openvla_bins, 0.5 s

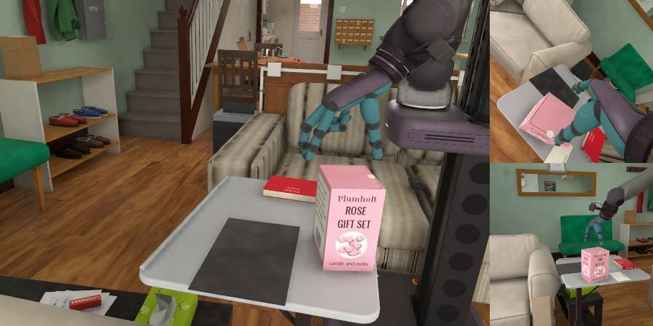R 162 -18 640, -3 94 33, -100 -1 -8, 96, tips 15 -12 123, 23 106 124, 6 106 125, -10 40 66, -21 39 60. Camera 698, 2 -94 -34

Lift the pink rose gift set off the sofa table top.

135 129 127 129 135 130 255 128 128 128 128 128 128 128 128 128 128 128 128 128 128 128
